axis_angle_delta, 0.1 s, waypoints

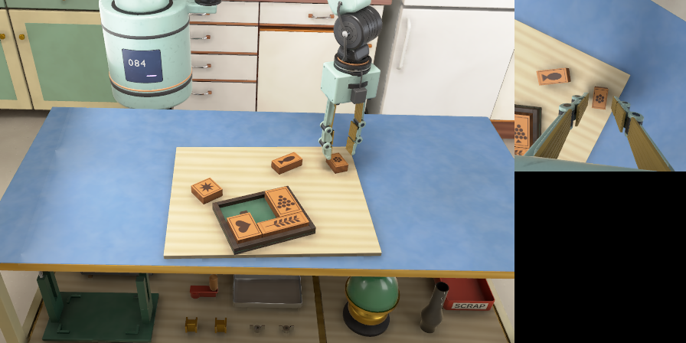R 570 596 78, 0 0 -100, -33 94 0, 59. Camera 1757 339 924, -79 3 -62, 1 100 3

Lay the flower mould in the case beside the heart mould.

position: 0.1 0.0 0.1; rotation: 0.79 0.60 0.15 0.4
